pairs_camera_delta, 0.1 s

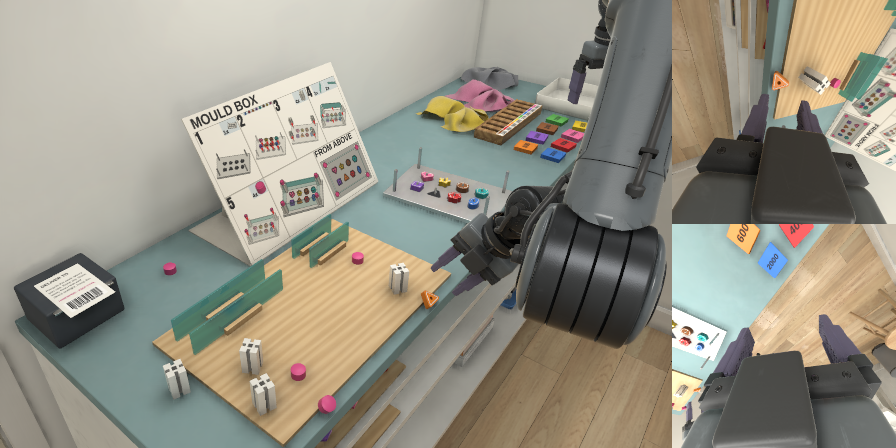R 601 -299 1253, -1 83 56, 98 -11 18, 94. L 193 86 906, -42 50 76, -66 -74 12, 42. Base. Camera 655, 1 -82 -57

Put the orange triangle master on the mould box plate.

R: position x=+0 y=-1 z=+0 rotation rx=+0.1 ry=+0.0 rz=+0.0 | L: position x=-1 y=+7 z=-11 rotation rx=+0.0 ry=-0.2 rz=+0.0 | base forward=+0 left=+0 turn_left=+0.0
